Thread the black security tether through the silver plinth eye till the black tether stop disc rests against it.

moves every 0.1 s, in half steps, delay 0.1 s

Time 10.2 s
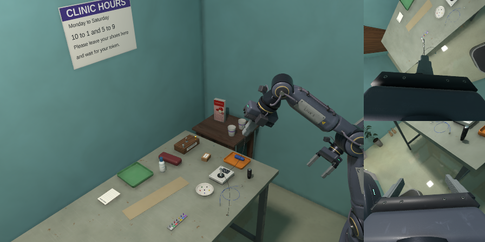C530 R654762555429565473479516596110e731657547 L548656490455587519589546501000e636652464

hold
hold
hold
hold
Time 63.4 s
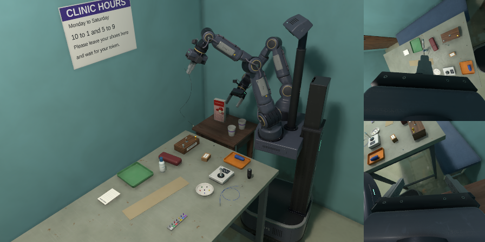C530 R575762750443565450446516583110e650657769 L499656652451587502583546532000e590652659

hold
hold
hold
hold
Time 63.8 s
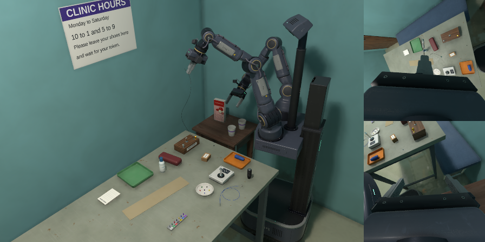C530 R575762750443565450446516583110e650657769 L499656652451587502583546532000e590652659

hold
hold
hold
hold
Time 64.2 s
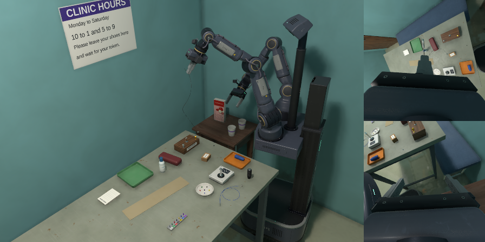C530 R575762750443565450446516583110e650657769 L499656652451587502583546532000e590652659

hold
hold
hold
hold
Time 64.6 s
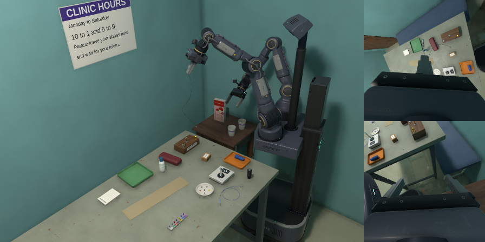C530 R575762750443565450446516583110e650657769 L499656652451587502583546532000e590652659

hold
hold
hold
hold
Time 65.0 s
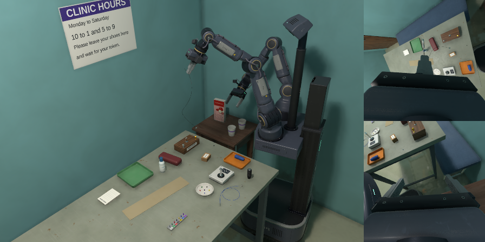C530 R575762750443565450446516583110e650657769 L499656652451587502583546532000e590652659

hold
hold
hold
hold
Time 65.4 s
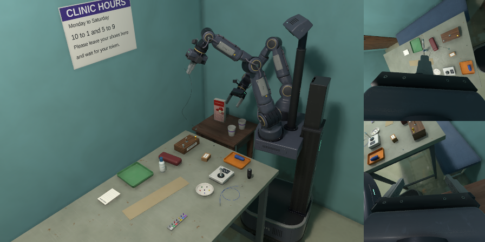C530 R575762750443565450446516583110e650657769 L499656652451587502583546532000e590652659

hold
hold
hold
hold
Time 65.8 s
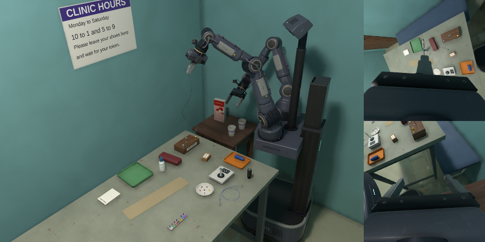C530 R575762750443565450446516583110e650657769 L499656652451587502583546532000e590652659

hold
hold
hold
hold
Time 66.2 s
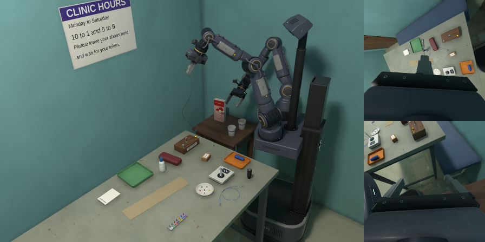C530 R575762750443565450446516583110e650657769 L499656652451587502583546532000e590652659

hold
hold
hold
hold
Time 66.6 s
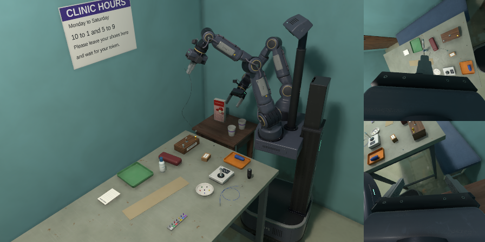C530 R575762750443565450446516583110e650657769 L499656652451587502583546532000e590652659

hold
hold
hold
hold
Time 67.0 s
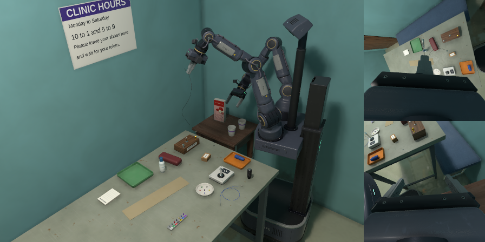C530 R575762750443565450446516583110e650657769 L499656652451587502583546532000e590652659

hold
hold
hold
hold
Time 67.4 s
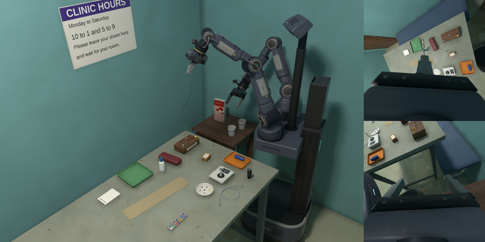C530 R575762750443565450446516583110e650657769 L499656652451587502583546532000e590652659

hold
hold
hold
hold
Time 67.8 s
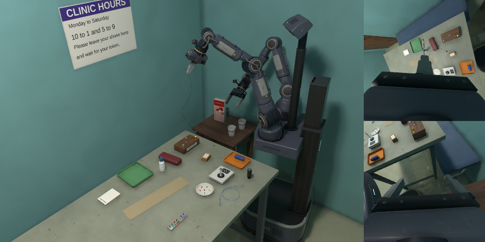C530 R575762750443565450446516583110e650657769 L499656652451587502583546532000e590652659

hold
hold
L497520487502502499500
L492542473504502499500
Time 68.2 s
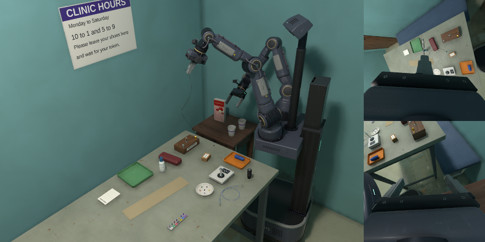C530 R575762750443565450446516583110e650657769 L499656652451587502583546531000e590651658

L488564459506504501500
L486576450506506501500
L485586446507506499500
L484590444509506498500
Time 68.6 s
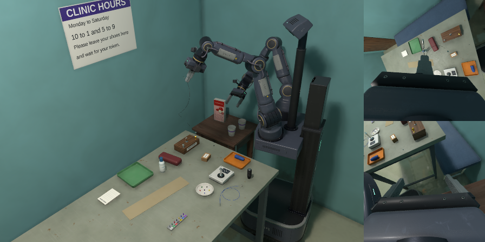C530 R575762750443565450446516583110e650657769 L496670644452587507584544530000e595649653

L486590450507506499500
L487596454507506499500
L491596466507506499500e489502480
L492598471507506499500
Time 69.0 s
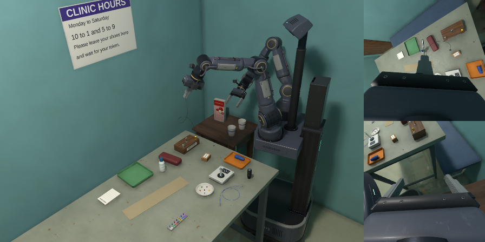C530 R575762750443565450446516583110e650657769 L492690634453587514586542529000e594650647

L495602478507506499500
L498606484509506498500
L499606493507506499500
L500604500507506499500
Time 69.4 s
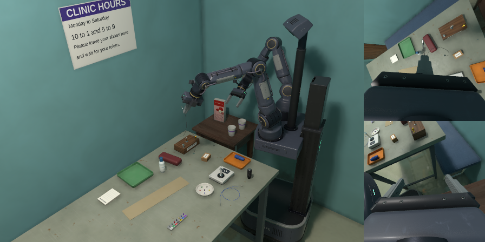C530 R575762750443565450446516583110e650657769 L491711630455587521588539528000e590651644

L502606506508506501500
L503606510508506501500
L501602514507506499500
L501606517507506499500e443528512
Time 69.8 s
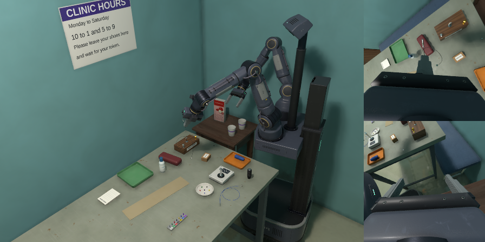C530 R575762750443565450446516583110e650657769 L490734632456585528589538526000e582654644

L502604522507506499500
L503604526507506499500
L501598527507506499500
L500588523507504499500
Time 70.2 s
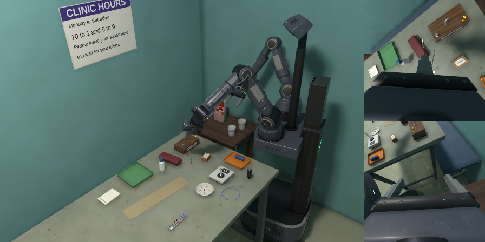C530 R575762750443565450446516583110e650657769 L490755636458584534590535524000e570661645

L501568517506504501500
L503546513
L503522508503502500500
hold
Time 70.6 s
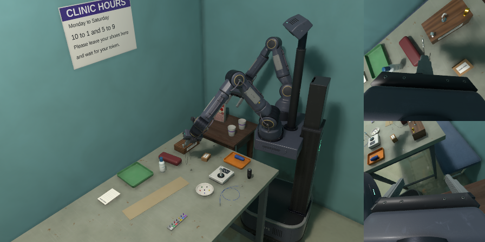C530 R575762750443565450446516583110e650657769 L490768640459583538591535523000e564666644

hold
hold
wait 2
L500496500
hold
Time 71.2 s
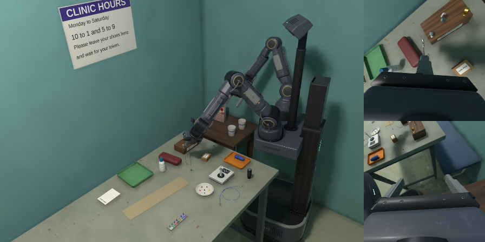C530 R575762750443565450446516583110e650657769 L490769640459583539591534522000e564666644

L501498502
hold
hold
L502506503492498499500
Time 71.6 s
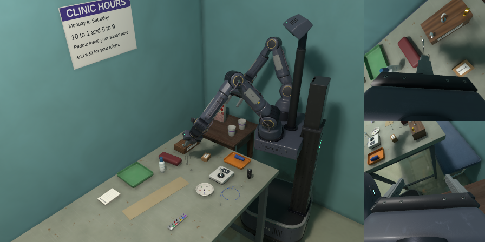C530 R575762750443565450446516583110e650657769 L490769640459583539591534522000e564666644

L502518506482498497500
L500530510473498496500
L500534510468496495500
L500538513464496493500e486520585
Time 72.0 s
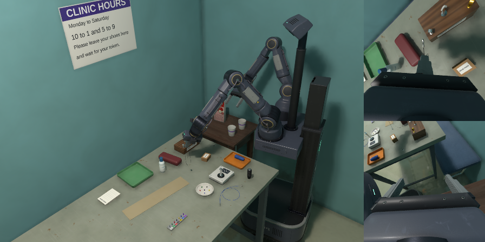C530 R575762750443565450446516583110e650657769 L489774641462589524592535518000e563667652

L500538513461496493500
L500534510464496493500
L501530507468498495500
L499522506475498497500
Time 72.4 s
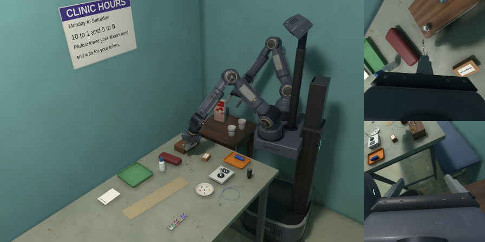C530 R575762750443565450446516583110e650657769 L489782644466594500593534512000e560673671

L501516504483498498500
L501506502492498499500
hold
hold
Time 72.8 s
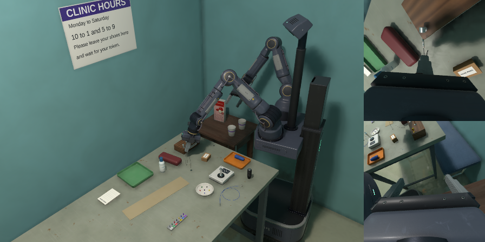C530 R575762750443565450446516583110e650657769 L489784644467594492594534510000e560677678

hold
hold
L503500500
hold
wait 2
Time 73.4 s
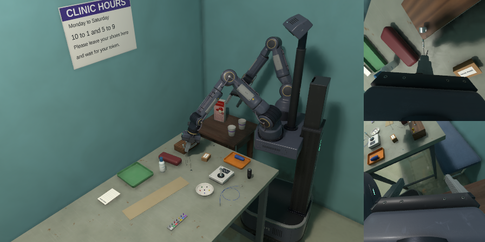C530 R575762750443565450446516583110e650657769 L489784645467594492594534510000e560677678

L502500506500498500500
L500498513500496500500
L499498518
L498498520
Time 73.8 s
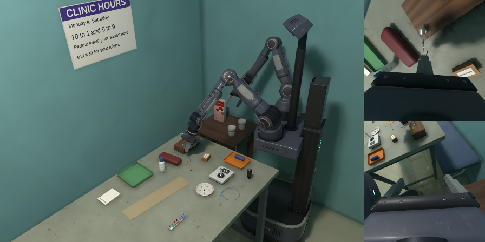C530 R575762750443565450446516583110e650657769 L489784646467594491593534512000e561678680

L498500520
L495498519
L495498519
L495498519
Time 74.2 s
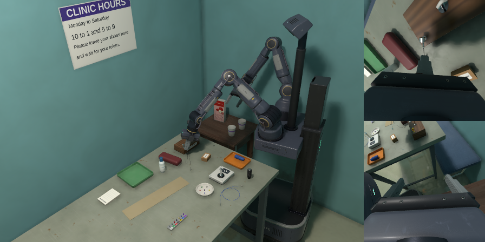C530 R575762750443565450446516583110e650657769 L488784650467594491593534512000e561679683

L496500521
L495498519
L495498519
L497498518
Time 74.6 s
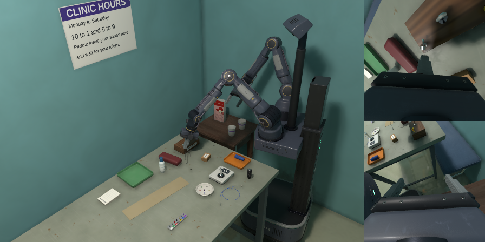C530 R575762750443565450446516583110e650657769 L486784655467594491593534512000e562681686

hold
L501498504
hold
hold
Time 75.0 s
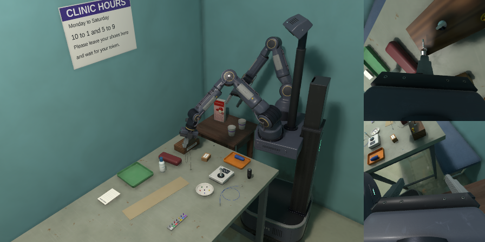C530 R575762750443565450446516583110e650657769 L486784657467594491593534512000e562681687

L502498499500498500528
hold
hold
hold
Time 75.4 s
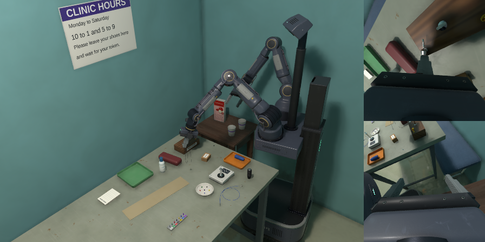C530 R575762750443565450446516583110e650657769 L486784657467594491593534513012e562681688

hold
hold
L500500500
L499502506506500498500
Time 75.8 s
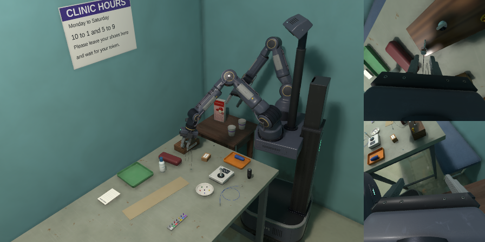C530 R575762750443565450446516583110e650657769 L486784657467594491593534513028e562681688

L498502514512498493500
L495504522521496488500
L491506527527494486500
L491506527529494485500
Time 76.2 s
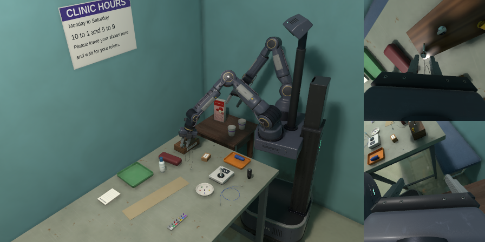C530 R575762750443565450446516583110e650657769 L485785660473596500595527518028e558682683

L493504526527494486500
L496502524521496488500
L498502517517498492500
L499500508509498495500
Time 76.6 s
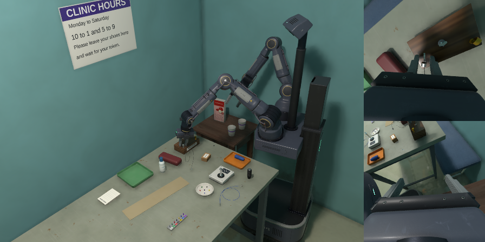C530 R575762750443565450446516583110e650657769 L483786665482597516596514524028e554684677

hold
hold
hold
L502498499500500500472
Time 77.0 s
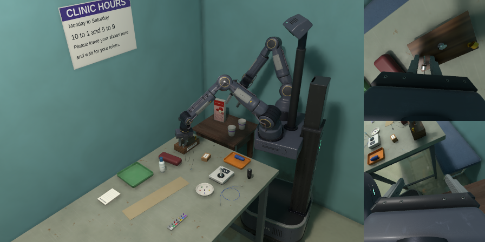C530 R575762750443565450446516583110e650657769 L483786666483597518596512525028e553684677

hold
hold
hold
hold
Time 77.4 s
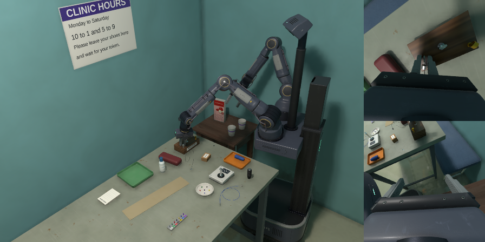C530 R575762750443565450446516583110e650657769 L483786666483597518596512525004e553684677

hold
L499496511501502502500
L491486533502504506500
L482476558505508509500e512498521
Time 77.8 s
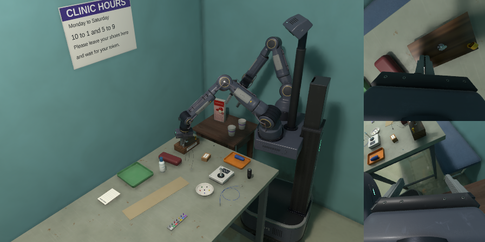C530 R575762750443565450446516583110e650657769 L482786669482596519596513524003e554684677

L474466577507510512500e514498524
L473464588508510514500
L477466593508510514500
L482470593508510514500
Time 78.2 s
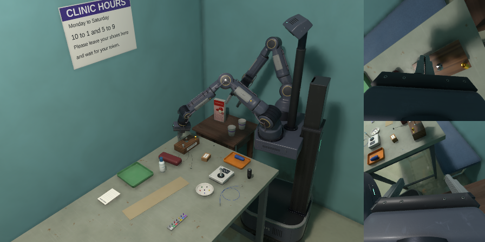C530 R575762750443565450446516583110e650657769 L476779685475594525596520519003e557683682

L491476597507510515500
L499482595507510515500
L508488596507510515500
L510490597507508515500
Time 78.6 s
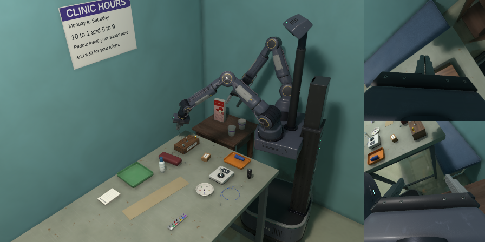C530 R575762750443565450446516583110e650657769 L475775705468589532595529513003e561682687

L515492598507508515500e527502537
L516492597505508516500
L515492596505510516500
L513492597507510515500
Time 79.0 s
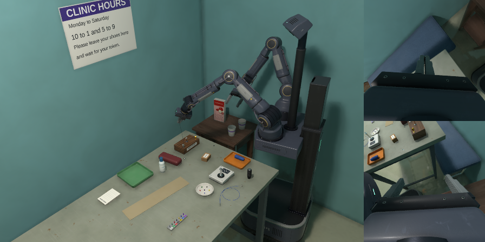C530 R575762750443565450446516583110e650657769 L478774726461584537592539508003e567682694

L512492595507508515500
L513490597507508515500
L515490596505510516500
L515490596507510515500
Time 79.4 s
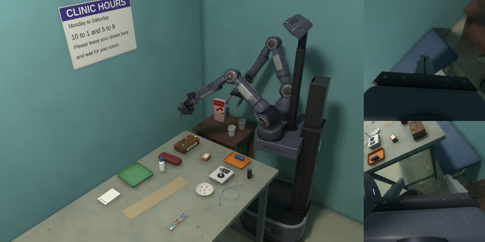C530 R575762750443565450446516583110e650657769 L480773745455578543587548505003e570685700

L513492597507510515500e518530539
L514492594507508515500e520534541
L515492598505508516500e518536539
L514490591506508513500e513536533
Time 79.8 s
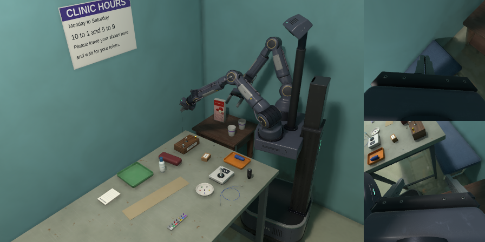C530 R575762750443565450446516583110e650657769 L483772765450571549582557502003e574691708

L511490578506508511500
L508492558503506508500
L504494540
L502494532502502503500
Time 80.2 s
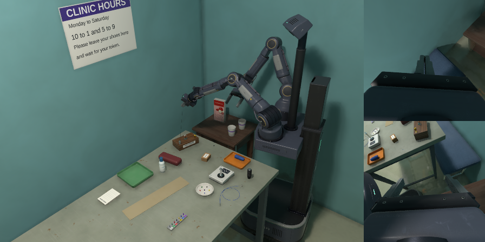C530 R575762750443565450446516583110e650657769 L484770778448567552579561499003e577697713

L502494529
L503494526
L503496526
L501496520
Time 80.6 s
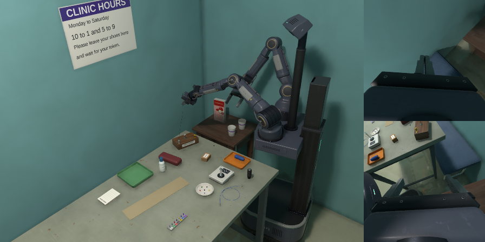C530 R575762750443565450446516583110e650657769 L484770785448567553578562500003e578701716

hold
L500498500
hold
hold
